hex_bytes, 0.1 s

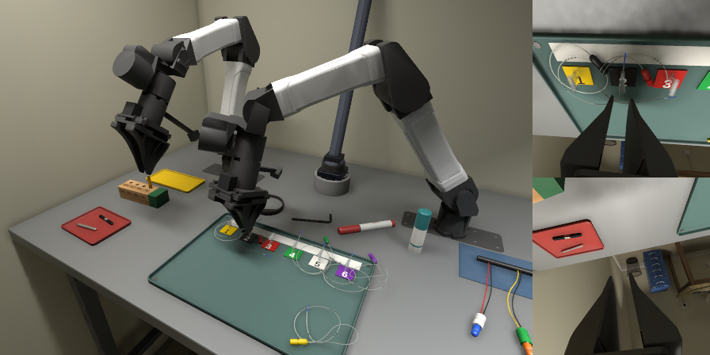R -264 283 599, -32 78 -53, 86 -1 -52, 19. L -45 383 525, -23 93 -27, 75 0 -66, 19. Camera 422, 0 46 89, 100 1 0

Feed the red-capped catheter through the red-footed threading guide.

800800800800800800BFE7A38447A487280F8E6BFD
